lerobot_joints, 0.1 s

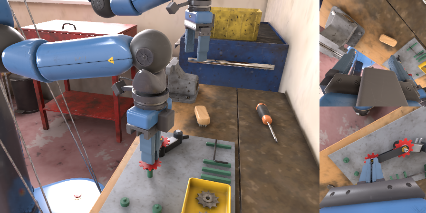R joints 12 5 95 0 -100 15, 460 -299 866, 0 0 -100, 45 89 0, 7. L joints -19 31 83 0 -113 35, 575 46 1002, 0 0 -100, 29 -96 0, 94. Torso joints 764. Base. Camera 491 -739 1202, -3 89 -45, 100 4 2
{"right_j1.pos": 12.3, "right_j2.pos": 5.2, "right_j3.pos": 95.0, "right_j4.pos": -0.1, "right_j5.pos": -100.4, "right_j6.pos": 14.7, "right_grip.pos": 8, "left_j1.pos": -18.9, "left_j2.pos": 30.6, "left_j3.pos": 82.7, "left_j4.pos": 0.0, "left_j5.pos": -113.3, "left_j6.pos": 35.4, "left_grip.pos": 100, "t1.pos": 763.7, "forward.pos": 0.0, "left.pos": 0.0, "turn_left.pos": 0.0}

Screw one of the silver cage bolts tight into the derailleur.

{"right_j1.pos": 12.4, "right_j2.pos": 5.4, "right_j3.pos": 94.9, "right_j4.pos": 0.0, "right_j5.pos": -100.5, "right_j6.pos": 44.1, "right_grip.pos": 0, "left_j1.pos": -18.9, "left_j2.pos": 30.6, "left_j3.pos": 82.7, "left_j4.pos": 0.0, "left_j5.pos": -113.3, "left_j6.pos": 35.4, "left_grip.pos": 100, "t1.pos": 763.7, "forward.pos": -0.1, "left.pos": 0.0, "turn_left.pos": 0.0}
